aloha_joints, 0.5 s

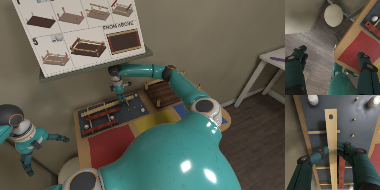R joints 104 44 -61 87 -97 99 73, 552 -74 56, 0 -1 -100, -99 15 -1, 16, tips 0 -17 145, 12 17 146, -12 16 146. L joints 104 114 -55 134 -61 94 -20, 332 330 184, 0 -1 -100, 34 -94 1, 126, tips 0 75 145, 12 -74 147, -12 -74 147. Torso joints 379. Base. Camera -74 147 719, 61 -38 -69, -55 -84 -3
[1.823, 1.992, -0.952, 2.343, -1.071, 1.639, -0.354, 1.00, 0.000, 0.075, 0.145, 0.012, -0.074, 0.147, -0.012, -0.074, 0.147, 1.807, 0.761, -1.064, 1.517, -1.687, 1.727, 1.281, 0.13, 0.000, -0.017, 0.145, 0.012, 0.017, 0.146, -0.012, 0.016, 0.146, 0.379, 0.000, 0.000, 0.000]

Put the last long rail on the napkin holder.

[1.823, 1.992, -0.952, 2.343, -1.071, 1.639, -0.354, 1.00, 0.000, 0.075, 0.145, 0.012, -0.074, 0.147, -0.012, -0.074, 0.147, 1.788, 0.849, -1.034, 1.639, -1.651, 1.750, 1.318, 0.01, 0.000, 0.005, 0.135, 0.012, -0.001, 0.139, -0.012, -0.001, 0.139, 0.379, 0.000, 0.000, 0.000]
